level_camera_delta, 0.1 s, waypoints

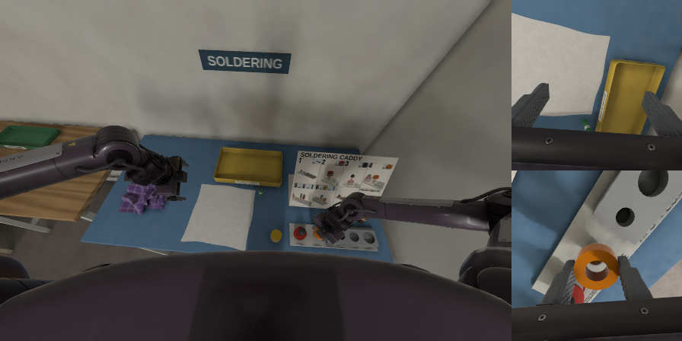R 280 775 171, 0 100 0, 59 0 -81, 48. L -258 535 294, 0 94 34, 0 -34 94, 110. Base. Head 0 57. Camera 841, 0 84 54, 100 0 0

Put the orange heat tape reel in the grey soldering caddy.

R499512500500500500491 L500500500500500500500 B500500500 E501500
